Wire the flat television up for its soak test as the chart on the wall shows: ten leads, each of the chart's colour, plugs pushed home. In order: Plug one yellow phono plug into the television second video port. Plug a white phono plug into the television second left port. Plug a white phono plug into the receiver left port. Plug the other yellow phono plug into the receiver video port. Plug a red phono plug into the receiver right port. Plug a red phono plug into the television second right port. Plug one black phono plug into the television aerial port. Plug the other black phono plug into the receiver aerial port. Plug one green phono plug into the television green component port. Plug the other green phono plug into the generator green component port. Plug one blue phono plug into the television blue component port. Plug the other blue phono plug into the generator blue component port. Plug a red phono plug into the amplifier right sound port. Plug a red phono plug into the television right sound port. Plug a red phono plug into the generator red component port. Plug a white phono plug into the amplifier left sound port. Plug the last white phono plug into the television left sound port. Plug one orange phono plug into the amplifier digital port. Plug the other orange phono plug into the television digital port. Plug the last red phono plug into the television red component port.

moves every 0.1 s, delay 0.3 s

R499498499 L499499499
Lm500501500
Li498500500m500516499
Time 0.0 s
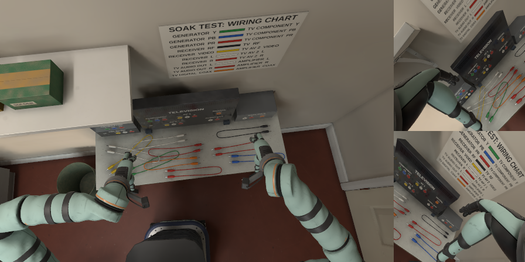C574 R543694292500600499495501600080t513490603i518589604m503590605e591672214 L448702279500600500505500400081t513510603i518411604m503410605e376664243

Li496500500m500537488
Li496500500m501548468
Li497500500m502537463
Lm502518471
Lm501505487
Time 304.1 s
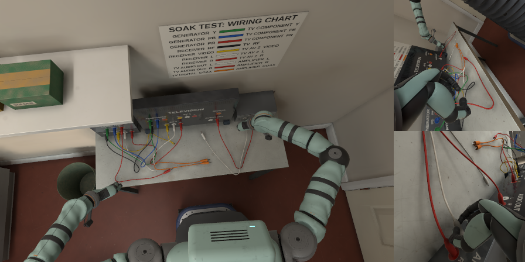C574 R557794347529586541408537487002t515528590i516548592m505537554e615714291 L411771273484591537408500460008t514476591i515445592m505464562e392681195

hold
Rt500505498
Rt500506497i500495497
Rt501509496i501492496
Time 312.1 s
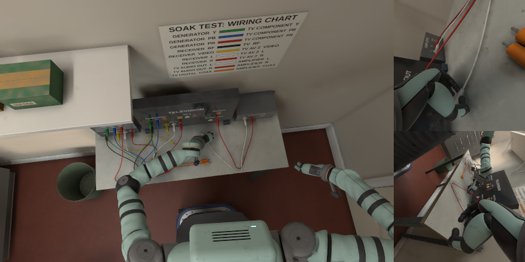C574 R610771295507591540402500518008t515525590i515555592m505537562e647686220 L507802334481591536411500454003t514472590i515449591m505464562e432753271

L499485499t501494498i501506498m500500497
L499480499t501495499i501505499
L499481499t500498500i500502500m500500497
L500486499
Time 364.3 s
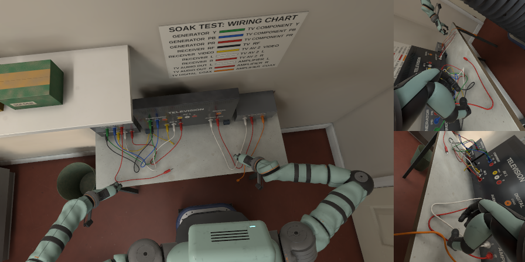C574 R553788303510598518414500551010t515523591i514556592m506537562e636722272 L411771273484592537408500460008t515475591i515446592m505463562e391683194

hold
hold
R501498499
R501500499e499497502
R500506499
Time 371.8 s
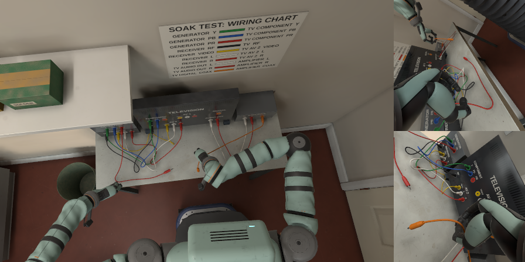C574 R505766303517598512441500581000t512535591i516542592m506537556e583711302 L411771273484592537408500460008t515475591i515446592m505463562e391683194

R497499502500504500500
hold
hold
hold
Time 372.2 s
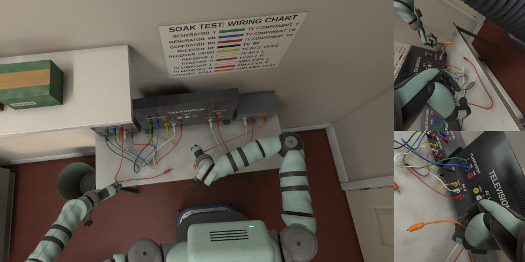C574 R502767306518598510451501587000t512535591i516542592m506537556e577710303 L411771273484592537408500460008t515475591i515446592m505463562e391683194

hold
hold
hold
hold
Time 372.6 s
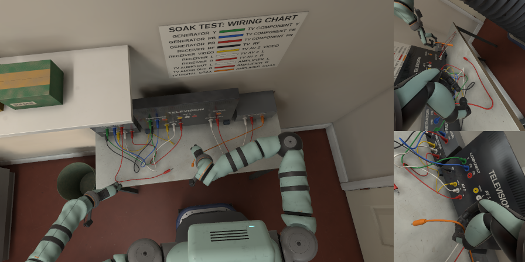C574 R502767306518598510452500588000t512535591i516542592m506537556e576710303 L411771273484592537408500460008t515475591i515446592m505463562e391683194

hold
hold
hold
R500499499
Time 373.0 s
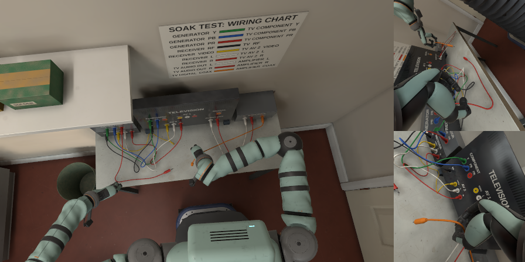C574 R502767306518598510452500588000t512535591i516542592m506537556e576710303 L411771273484592537408500460008t515475591i515446592m505463562e391683194

R495504502500503500500
R490509504500506500500
R488511504500506501500
R488511504501506501500
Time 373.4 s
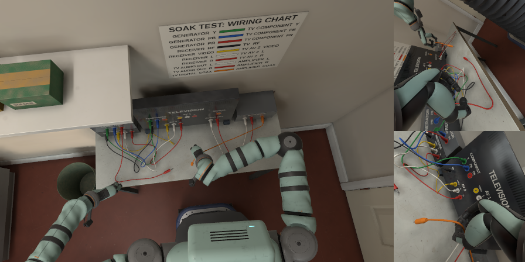C574 R501767306518598510452500588000t512535591i516542592m506537556e576710303 L411771273484592537408500460008t515475591i515446592m505463562e391683194

R491512504501507500500
R494514503500506500500
R497515502500505500500
R501515501500505500500
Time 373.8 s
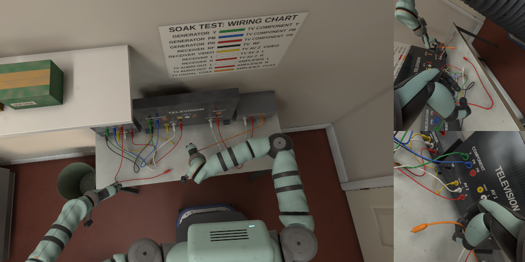C574 R496773308519598508462500592000t512535591i516542592m506537556e569714302 L411771273484592537408500460008t515475591i515446592m505463562e391683194

R505515500501505501500
R507514500501505501500
R509515501500504500500
R511515501500504500500
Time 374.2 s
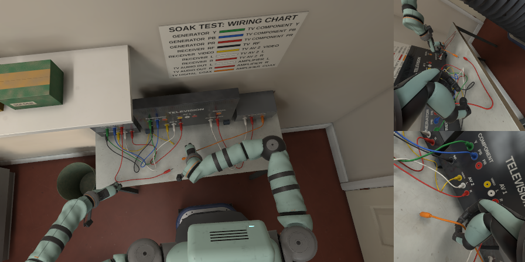C574 R495780310520598506470500595000t512535591i516542592m506537556e565718301 L411771273484592537408500460008t515475591i515446592m505463562e392683194

R512514501500504500500
R513513501500504500500
R513513501500504500500
R513514501500504500500
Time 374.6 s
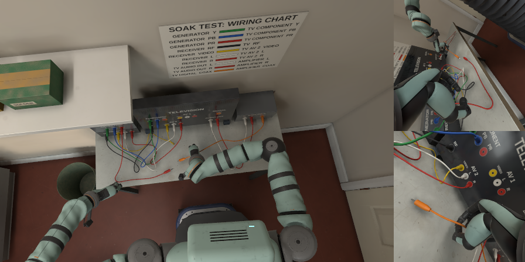C574 R499788310520598505476500597000t512535591i516542592m506537556e566722301 L411771273484592537408500460008t515475591i515446592m505463562e391683194

R514513501500504500500
R514513501500504500500
R513512501501504500500
R512511501501504500500i501496497
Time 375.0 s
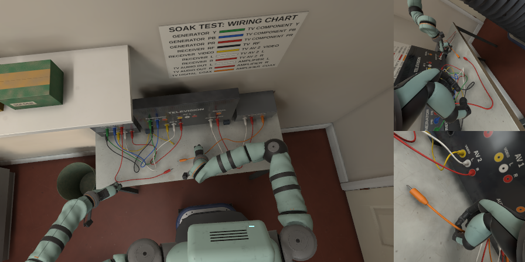C574 R504795311520598503482500598000t512535591i516542592m506537556e569726300 L411771273484592537408500460008t515475591i515446592m505463562e391683194

R508506501t502501498i500500498m500500501
R503501500t502493499i499508499m500500502
Rt502488500i498514500m499500505
Rt501488501m500500503
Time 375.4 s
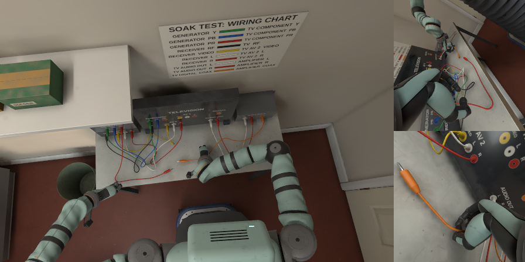C574 R510800312521598503488500599000t512535591i516542592m506537556e572730300 L411771273484592537408500460008t515475591i515446592m505463562e391683194

hold
Rt500497500m500500502
Rm500500503
R501497499t500501499i500499499
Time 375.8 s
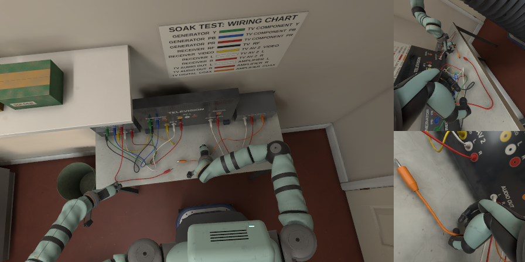C574 R510800312521598503488500599009t514524591i515554592m505537560e573730300 L411771273484592537408500460008t515475591i515446592m505463562e391683194

R501490499t501503499i501497499m499500500
R501481499t500502500i500498500m499500500
R501475499t500502499i500498499m500500499
R501472499t500502499i500498499m500500498
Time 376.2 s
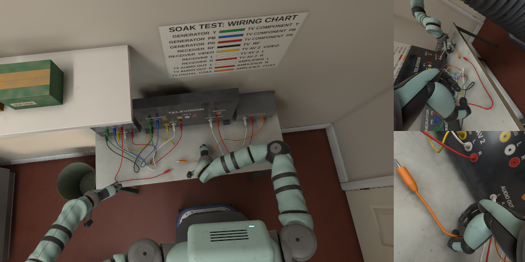C574 R510800312521598503488499599010t514523591i514556591m505537562e573730300 L411771273484592537408500460008t515475591i515446592m505463562e391683194

R501474499t500499500i500501500m500500501
R501480499t500499501i500501501m500500501
R501489500
hold
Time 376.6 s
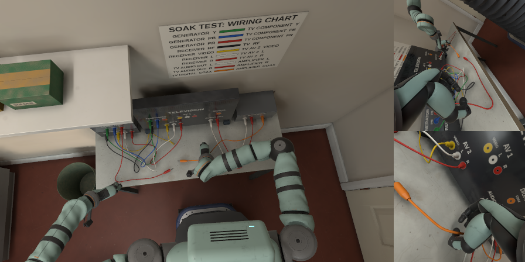C574 R510789312520598503488499599006t514526590i515553591m505536561e574724301 L411771273484592537408500460008t515475591i515446592m505463562e391683194

R501498499
hold
hold
hold
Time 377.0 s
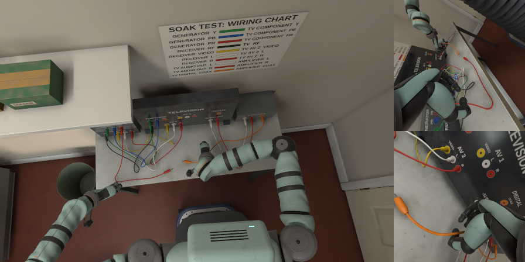C574 R510786312521598503488500599008t514524591i515555592m505536562e574720302 L411771273484592537408500460008t515475591i515446592m505463562e391683194

R501507499t500494501i499505500
R501515500t500491501i499508500
R501518500
R501519499t499496500
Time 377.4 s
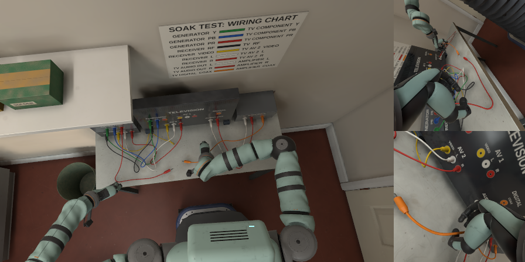C574 R510786312521598503488499599008t514524591i515555592m505536562e574720302 L411771273484592537408500460008t515475591i515446592m505463562e391683194

R501518499499500500500t500499499
R501516500t499498499i499502500
R501509499t498493500i499507500
Rt499490503i499510503
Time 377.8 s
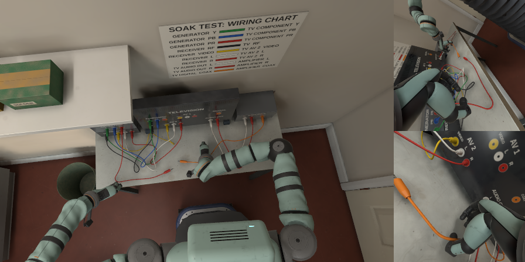C574 R510795312521598503488500599020t514516592i514562592m505536562e573726301 L411771273484592537408500460008t515475591i515446592m505463562e391683194

Rt499490503
Rt500492503
Rt500497501
R501498499t501500500
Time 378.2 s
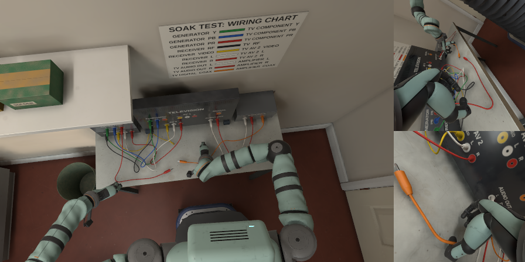C574 R510798312521598502488501599031t512509593i513570593m505536562e573729300 L411771273484592537408500460008t515475591i515446592m505463562e391683194

R501491494t500502500
R502483490
R503476492
R503472494
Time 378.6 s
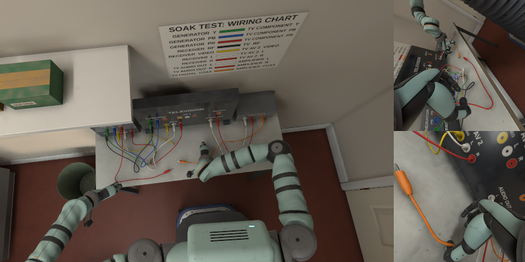C574 R510798312521598502488501599037t513505594i513573595m505536562e573729300 L411771273484592537408500460008t515475591i515446592m505463562e391683194

R502473495500500500500
R502477496
R502486498
R501494499
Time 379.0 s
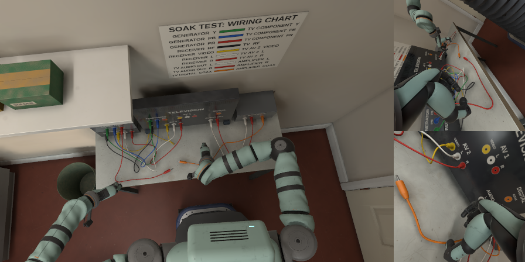C574 R510788308520598502488500599035t513506594i513573595m505536562e574723301 L411771273484592537408500460008t515475591i515446592m505463562e391683194

hold
hold
hold
Le499504498
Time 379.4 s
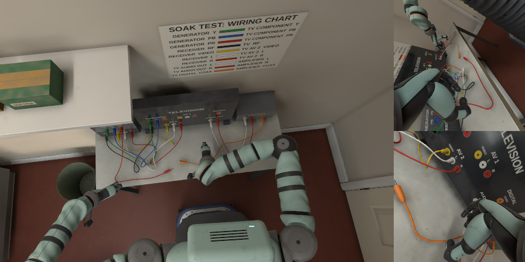C574 R511783308520598502488500599035t513506594i513573595m505536562e574718302 L411771273484592537408500460008t515475591i515446592m505463562e391683194

Le498509495
Le498511494
Le498511493
Le498512493
R502499499500499500500t500502498i500497497 L502498500500499500500e498511495
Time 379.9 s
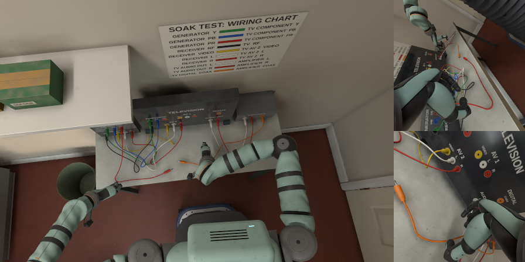C574 R511783308521598502488500599035t513506594i513573595m505536562e574718302 L411771273484592537408500460008t515475591i515446592m505463562e391685192

R506498499501496500500t501508496i501491497 L506500504500496500500e497504503
R510497498501492499500t501511496i501488497 L510501508500493500500
R513498499501491499500t501511498i501489499 L512501511500491501500
R514497500502491499500t501510499i501489500 L513501512500491501500
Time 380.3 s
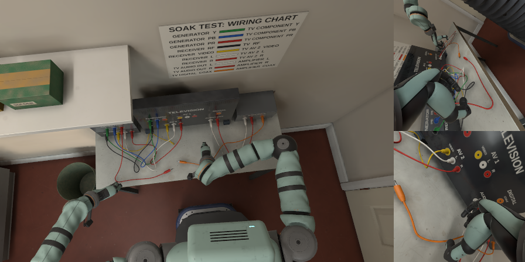C574 R511783308521598502487500599035t513507594i513572594m505536562e575718302 L411771273484592537409500460008t515475591i515446592m505463562e391690189

R514497500501491499500t501509500i501495500 L514502513501491500500
R514497500501491499500t500505500 L515502513501492500500
R516497501501492499500t499496500i500498499m500500499 L517502512500494499500
R517496503501493499500t500495500i500498500m500500501 L516502513500494500500
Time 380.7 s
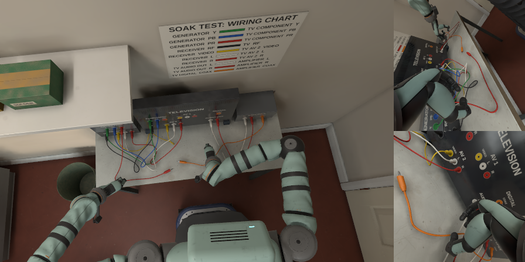C574 R516782308521597507475499597016t514518591i514559592m505536562e582719302 L415773278479592534414499449008t515475591i515446592m505463562e389687196

R518496503501493499500t501500500 L515502515501493501500
R519497503501492499500m500500501 L515502516501493500500
R529496508501490498500t500505500 L521503522501492500500
R543494514502488498500t499501499i500498499m500500499e552485481 L530506529500490500500
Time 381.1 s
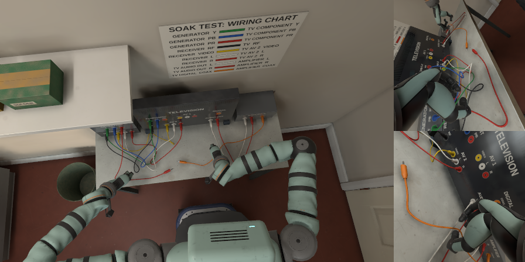C574 R522781309522597511462498593013t514520591i514555591m505536562e592718300 L422775284476592532420500440008t515475591i515446592m505463562e387689205

R550493516502487498500t500500499i500499500e558480473 L537506532501488500500
R551492516501487498500t500500499i500498499e554479467 L540505531501488500500
R552492511501487498500t500502499i500497499m500500498e551479461 L543504523501487500500
R552493503502487499500m500500497e548479455 L547504513501486501500
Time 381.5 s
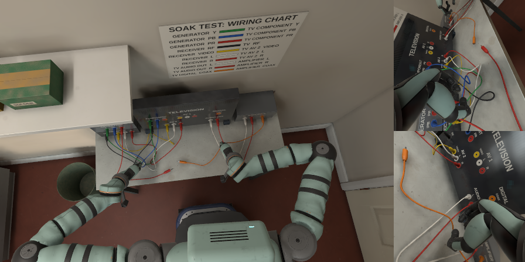C574 R535780313522596517448497586009t514523591i515555592m505536563e609714295 L431777294472592529428500430008t515475591i515446592m505463562e386694222

R551492493502487499500t500501501i500501501m500500501 L549502503500485501500
R550493485501487498500 L550500495500485500500
R549494479501488498500m500500502 L549503492500485500500
R548494476501489498500i500501500m500501501 L546508494500484500500
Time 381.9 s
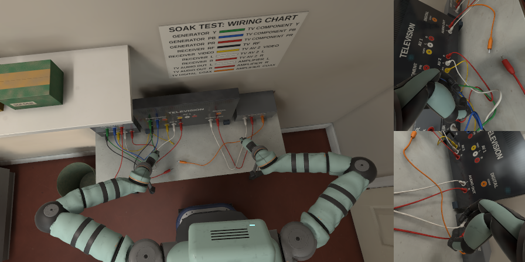C574 R558777318520595524432496573007t514524590i515552591m505536560e632705277 L450780304467591523443500418008t515475591i515446592m505463562e392704248

R547494474500489498500 L539512498501484501500
R546495474500488498500 L530514502501485501500
R535496480501489499500 L519512502500490500500
R523497487500492499500 L509507501500494500500
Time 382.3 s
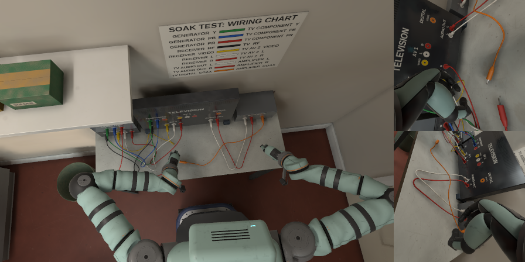C574 R580774310518594530419497559008t514524591i515554592m505536562e646695252 L472782302463592514465500406008t515475591i515446592m505463562e409716271

R517497490500493499500 L503505501500496500500
R516497490500493499500 L502504501500497500500
R518497491501493498500 L503503501501497500500
R521497490501490498500 L502501500
